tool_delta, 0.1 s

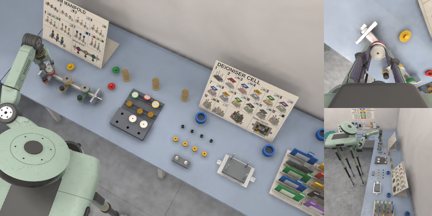R -642 1664 961, 0 100 0, 94 0 33, 38. Base. Camera 1771, -2 92 40, 100 2 0

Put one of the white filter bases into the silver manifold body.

R499500500500500500514 B500500500
